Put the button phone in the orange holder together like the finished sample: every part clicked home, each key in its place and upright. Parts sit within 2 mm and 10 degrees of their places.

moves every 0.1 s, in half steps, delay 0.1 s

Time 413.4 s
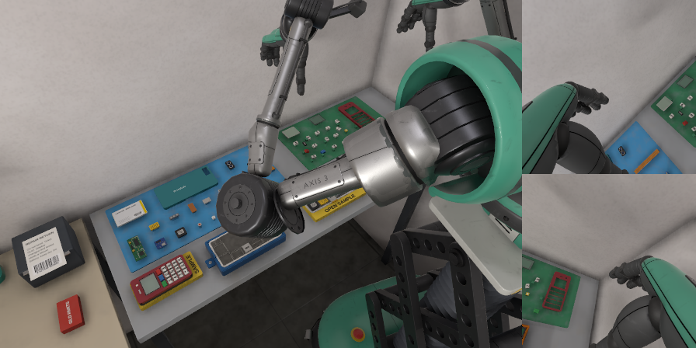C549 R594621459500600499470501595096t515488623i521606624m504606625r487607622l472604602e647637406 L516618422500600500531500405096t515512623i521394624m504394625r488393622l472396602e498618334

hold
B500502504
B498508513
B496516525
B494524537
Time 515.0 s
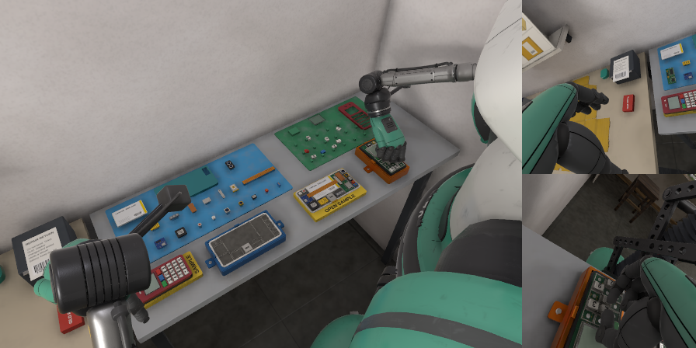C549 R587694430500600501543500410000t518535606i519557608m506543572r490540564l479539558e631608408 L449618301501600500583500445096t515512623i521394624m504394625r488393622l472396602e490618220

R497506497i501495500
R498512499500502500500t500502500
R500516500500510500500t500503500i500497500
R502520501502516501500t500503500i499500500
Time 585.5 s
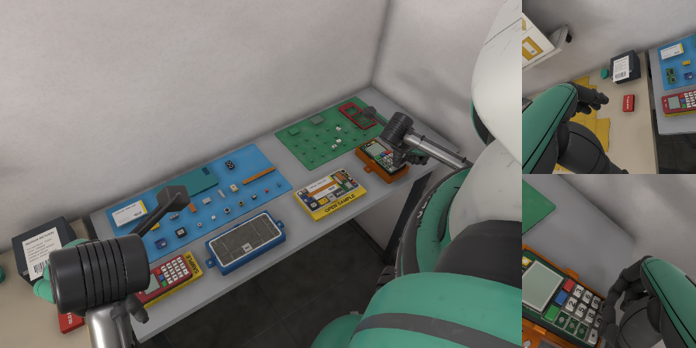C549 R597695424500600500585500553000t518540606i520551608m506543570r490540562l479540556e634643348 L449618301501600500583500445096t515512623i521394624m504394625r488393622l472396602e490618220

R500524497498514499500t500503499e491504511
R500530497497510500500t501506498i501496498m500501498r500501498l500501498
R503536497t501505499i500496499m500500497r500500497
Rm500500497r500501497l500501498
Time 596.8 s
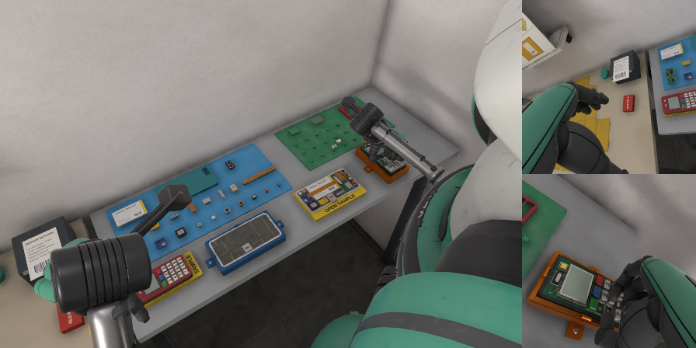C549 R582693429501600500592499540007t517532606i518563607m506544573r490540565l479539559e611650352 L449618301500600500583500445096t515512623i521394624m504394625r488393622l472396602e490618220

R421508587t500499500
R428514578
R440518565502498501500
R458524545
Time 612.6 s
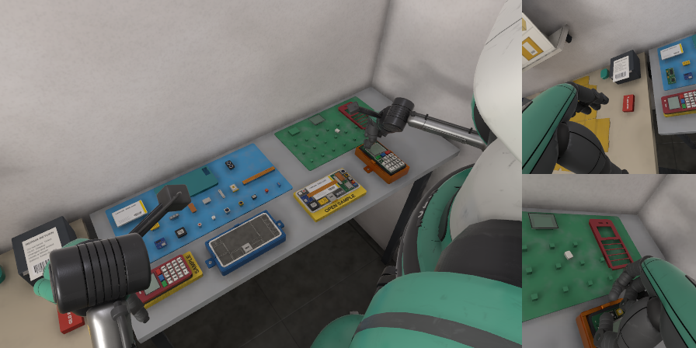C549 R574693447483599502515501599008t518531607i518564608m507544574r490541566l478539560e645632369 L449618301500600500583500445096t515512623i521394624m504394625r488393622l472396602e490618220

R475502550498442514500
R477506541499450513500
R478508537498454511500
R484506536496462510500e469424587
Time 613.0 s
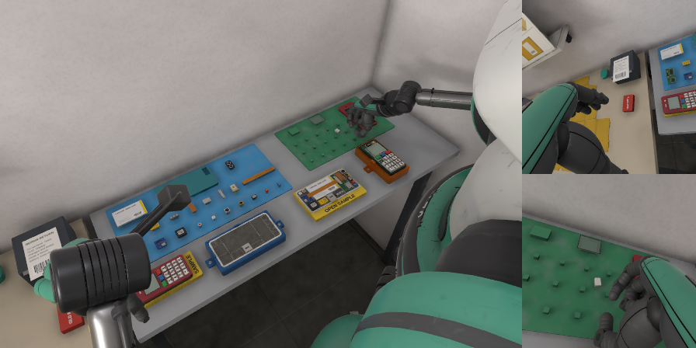C549 R567694459474596489463501593008t518531607i518564608m507544574r490541566l478539560e647612394 L449618301501600500583500445096t515512623i521394624m504394625r488393622l472396602e490618220

R490504536498470506500e465460557
R492504536499472504500
R489504530498470506500
R485510526496470507500
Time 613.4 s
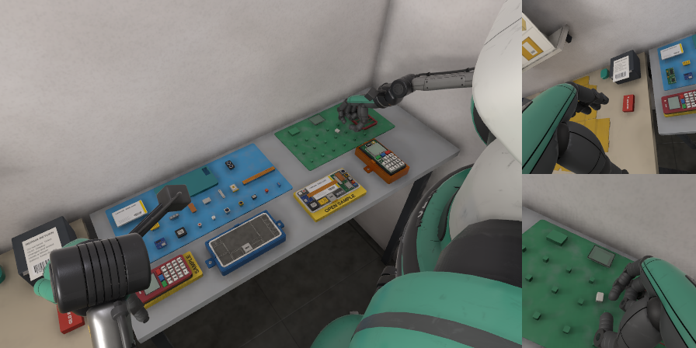C549 R565696467474595481442501582008t518531607i518564608m507544574r490541566l478539560e639612401 L449618301501600500583500445096t515512623i521394624m504394625r488393622l472396602e490618221

R485520526498470506500
R487518518499478504500
R492508506
hold
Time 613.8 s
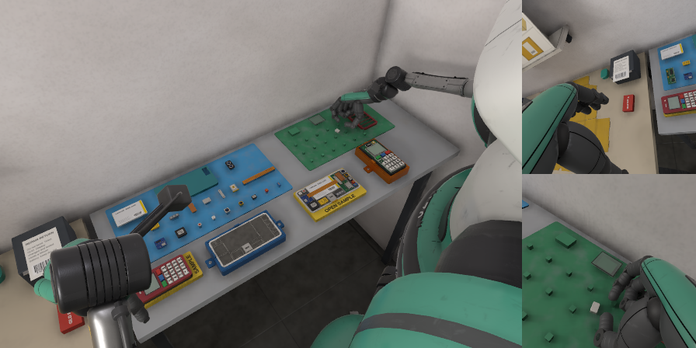C549 R562699471474593474429500571008t518531607i518564608m507544574r490541566l478539560e630620401 L449618301500600500583500445096t515512623i521394624m504394625r488393622l472396602e490618220

hold
hold
R500502500
R491510492
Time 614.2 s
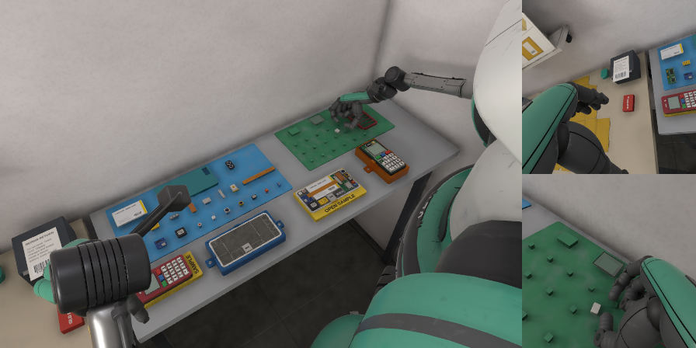C549 R562699471474593474429500570008t518531607i518564608m507544574r490541566l478539560e629620401 L449618301500600500583500445096t515512623i521394624m504394625r488393622l472396602e490618220

R483520485
R486520488
R494516495
hold
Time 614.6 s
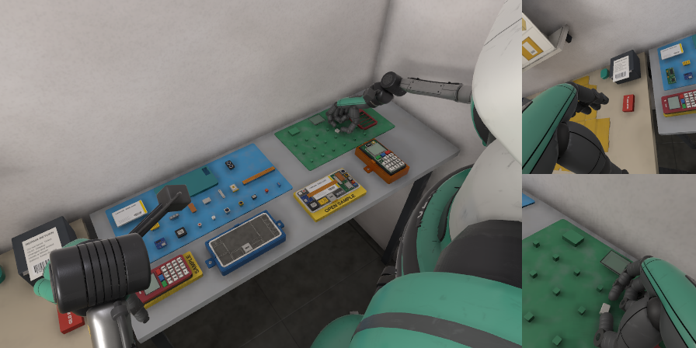C549 R559702469474593474429500570008t518531607i518564608m507544574r490541566l478539560e628622400 L449618301501600500583500445096t515512623i521394624m504394625r488393622l472396602e490618220

hold
Rt500503500i501497500
Rt500505500i501495500
hold
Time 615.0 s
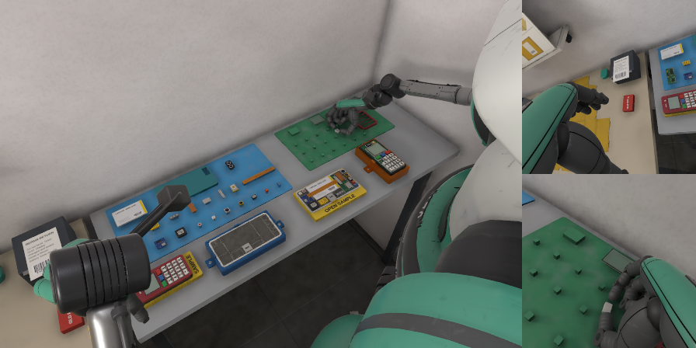C549 R559703468474593474429500570007t518531606i518563608m507544574r490541566l478539560e627623400 L449618301501600500583500445096t515512623i521394624m504394625r488393622l472396602e490618220

Ri500495500
Rt499499500i499500500
Rt499499498i500498498r500500499l501500499
Rt500501498i501497498m500500497r500500497l501500497
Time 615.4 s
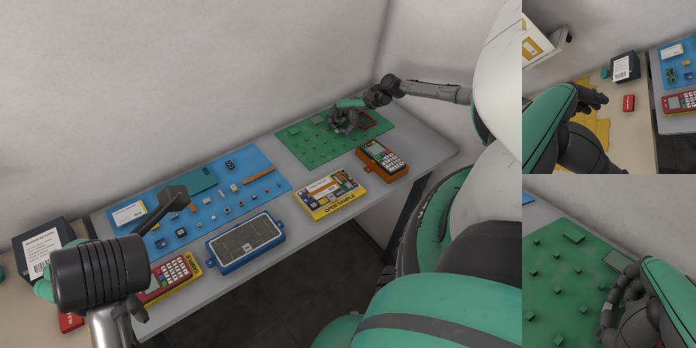C549 R559703468474593474429500570002t518534607i518559608m507544574r490541566l478539560e627623400 L449618301501600500583500445096t515512623i521394624m504394625r488393622l472396602e490618220

hold
Rm500500497r500500497
Rm500500497r500500497l500501498
R500500500
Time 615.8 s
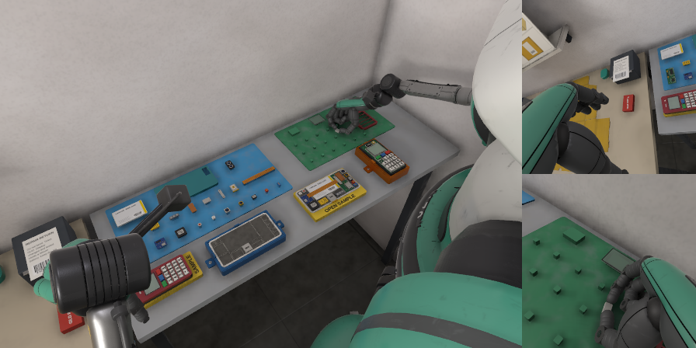C549 R559703468474593474429500570003t518534606i519559608m507544571r490541563l479539557e627623400 L449618301501600500583500445096t515512623i521394624m504394625r488393622l472396602e490618220

Rr500501498
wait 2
R500490500
R503480500503500497500
R503480500513500485500
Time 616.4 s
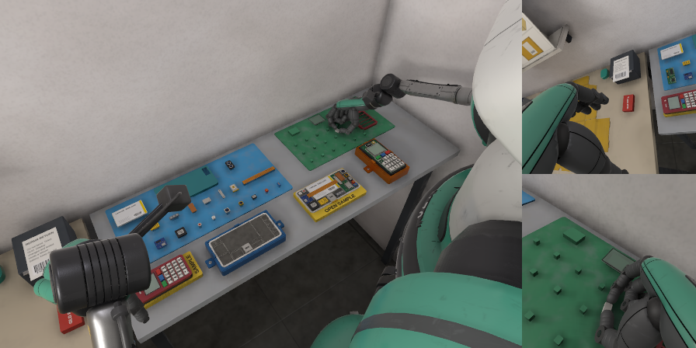C549 R559703468474593474429500570003t518534606i519559608m507544569r490541560l479540555e628623400 L449618301501600500583500445096t515512623i521394624m504394625r488393622l472396602e490618220

R500488497527502473500
R497494495531502468500e523434531
R497496495529500470500
R497496497531500471500t500502499i500497499m500500499l500501499
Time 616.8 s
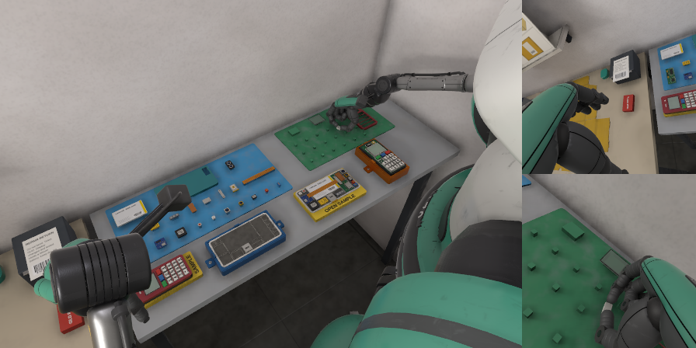C549 R560700469491599489429501571003t518534606i519559608m507544569r490541560l479540555e634612404 L449618301500600500583500445096t515512623i521394624m504394625r488393622l472396602e490618220

R497500497533502468500m500500498r499500499l500501498
R498500499539502462500m500500499l500500499
R499498502544502456500
R497500503547502453500t500503499
